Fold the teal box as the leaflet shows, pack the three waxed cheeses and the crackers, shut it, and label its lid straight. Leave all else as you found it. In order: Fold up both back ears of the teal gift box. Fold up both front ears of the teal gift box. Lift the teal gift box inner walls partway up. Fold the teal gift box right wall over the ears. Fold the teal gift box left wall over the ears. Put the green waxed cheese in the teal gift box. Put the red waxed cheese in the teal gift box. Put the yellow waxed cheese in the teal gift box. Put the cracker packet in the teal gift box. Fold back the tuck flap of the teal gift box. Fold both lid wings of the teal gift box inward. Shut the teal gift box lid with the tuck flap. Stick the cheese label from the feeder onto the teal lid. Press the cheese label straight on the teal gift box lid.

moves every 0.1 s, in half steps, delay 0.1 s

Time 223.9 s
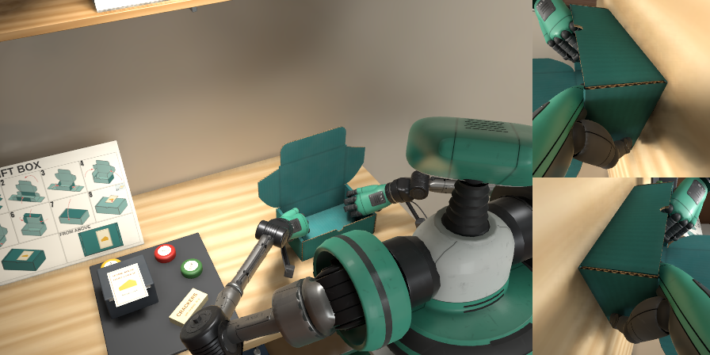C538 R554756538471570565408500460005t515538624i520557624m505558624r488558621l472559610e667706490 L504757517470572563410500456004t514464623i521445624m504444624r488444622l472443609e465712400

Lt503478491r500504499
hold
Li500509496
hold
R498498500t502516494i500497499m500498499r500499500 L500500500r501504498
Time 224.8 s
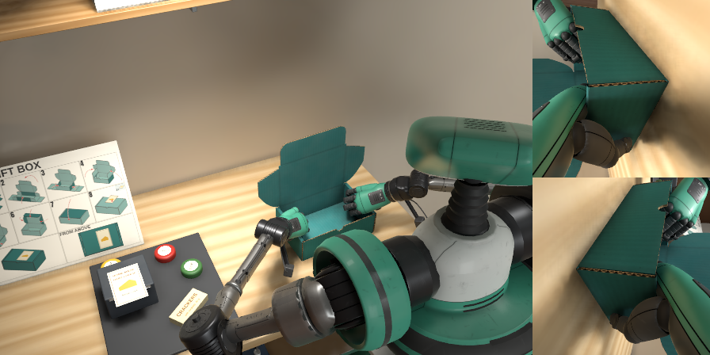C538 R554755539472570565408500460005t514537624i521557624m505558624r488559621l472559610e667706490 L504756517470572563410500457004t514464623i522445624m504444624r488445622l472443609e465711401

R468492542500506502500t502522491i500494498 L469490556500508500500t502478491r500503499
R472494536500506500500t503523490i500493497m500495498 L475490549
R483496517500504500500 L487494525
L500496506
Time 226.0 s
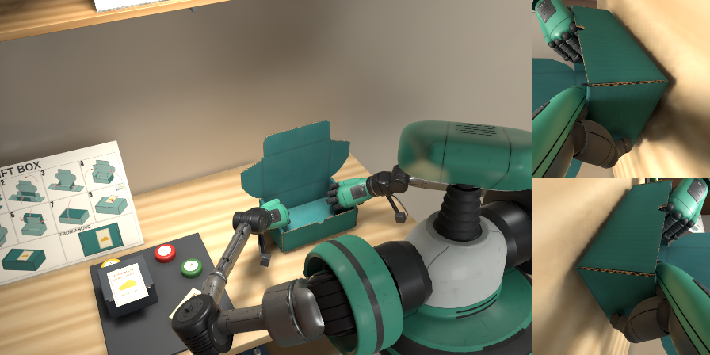C538 R540754542473571566407499463004t514538624i521557623m504558624r487558621l472559610e652708489 L490755522472572563408499460004t513464623i522445624m504444624r487445622l472443609e458709402

B491536506
B494525505
B497513502
hold
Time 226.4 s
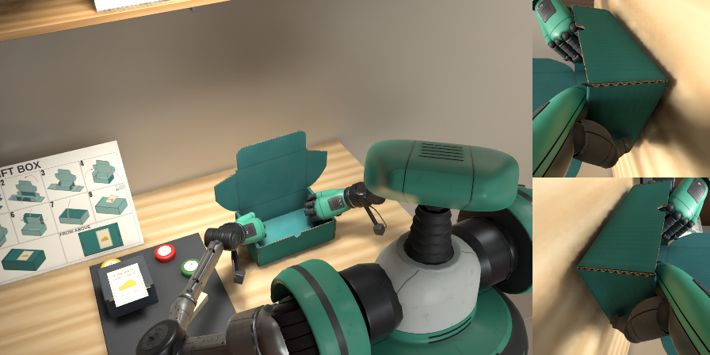C538 R525753531473570566408500462004t514538624i521557623m504558624r487558621l472559610e639708481 L475755510471572563409500458004t513464623i522445624m504444624r487445622l472443609e447709391

Lt501479491m501504498
hold
hold
hold
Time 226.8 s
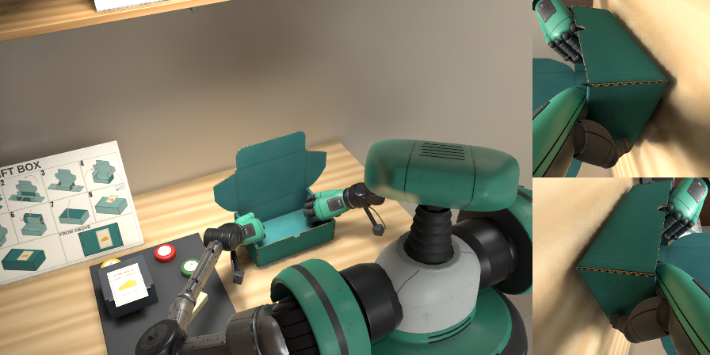C538 R525754531472571565408500461004t514538624i521557623m504558624r487558621l472559610e638708480 L475755510471572563409500458004t513464623i522445623m505444624r487445622l472443609e446709390

hold
hold
hold
hold
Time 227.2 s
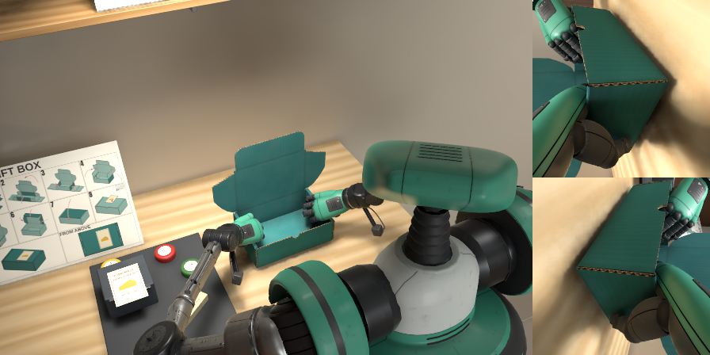C538 R525753531473570565408500461004t514538624i521557623m504558624r487558621l472559610e638708480 L475755510471572563409500458004t513464623i522445623m505444624r487445622l472443609e446709390

hold
R496506498 L502506500
R496514498 L504514500
R498518498 L504518500
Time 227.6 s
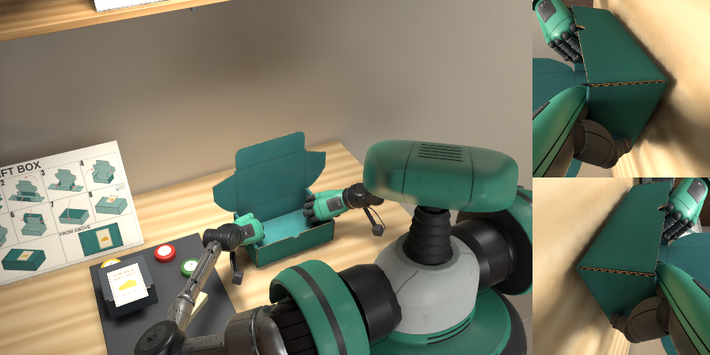C538 R525754531472570565408500461004t514538624i521557623m504558624r487558621l472559610e638708480 L475755510471572563409500458004t513464623i522445623m505444624r487445622l472443609e446709390

R498516498 L504516500
R498512498 L504510500
hold
hold
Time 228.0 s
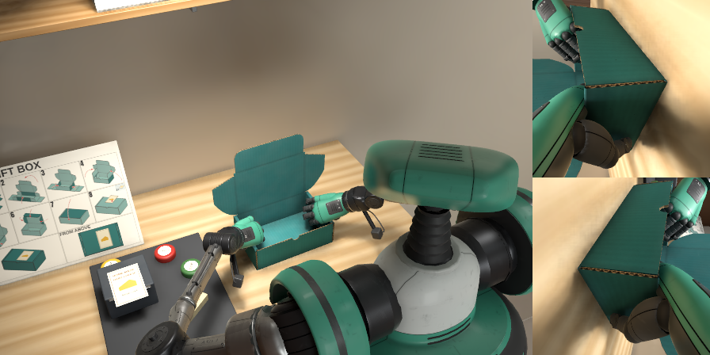C538 R525756531472570565408500462004t514538624i521557623m504558624r487559621l472559610e637709480 L475757510471572563409500458004t513464623i522445623m505444624r487445622l472443609e446710390

R500506498t501512496i499497499m500497499r500499500 Lt500489496i499505498m500502499r501502499
R500504498t500501500i500499500m500499500r500499500 L504502500t499500500i500501500m500501500r500501500
R500502498t500499500i500501500m500501500r500501500l500501500 L504500498t500501500i500499500m500499500r500499500l500499500
R500496498t500499500i500502500m500502500r500502500l500502500 L504496498t500501500i500498500m500498500r500498500l500498500
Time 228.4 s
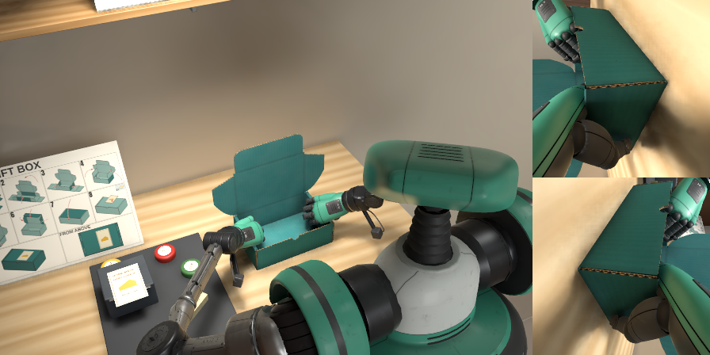C538 R525756531473571565408499461007t514536624i521557624m504558624r487559621l472559610e637709480 L475758510471573562409500458007t513466624i521444624m505444624r487445622l472443609e446710391

R502480498496496498500t500499499i500503500m500503500r500503500l500503500 L502480492498500498500t500501499i500497500m500497500r500497500l500497500
R504460500490494495500t500498499i500503500m500503500r500503500l500504500 L503460484494500496500t500501499i500497500m500496500r500496500l500496500
R506436500484494493500t501489499i500510501m500509500r500509500l500511500 L503436478488498493500t501508500i500490501m500490501r500492499l500492500
R508426494478494491500t501484501i500516502m500514501r500510500l501512500 L503426476480498491500t501513501i500484502m500486501r500488500l500487500
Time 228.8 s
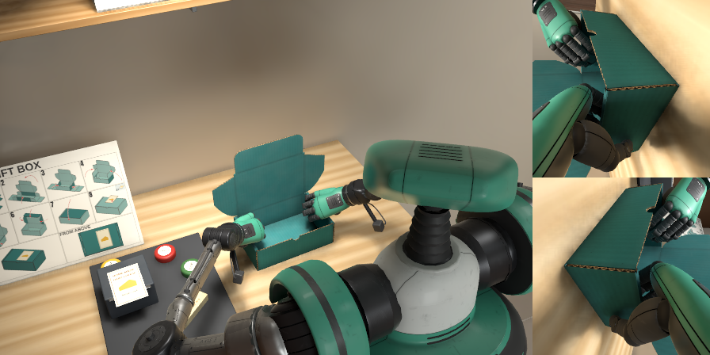C538 R525751530472574561409500459013t514533624i521561624m504562624r487562621l472564610e637706482 L476753508473575560409501458013t513468623i521441624m505440624r487441622l472439609e445709390

R509420490473496488500t501482501i500520502m500514501r500513500l501514500 L503420478475498489500t502517501i500480501m500486501r500485500l500480500
R511428489473498488500i500513501m500511501r500512500l500511499 L501428482473500488500i500487501m499487501l500485500
R506454492480500493500t500494500i500505500l500508499 L501454490480500491500r500489500l500491500
Ri500499500m500503500l500504500 L500482498r500493500
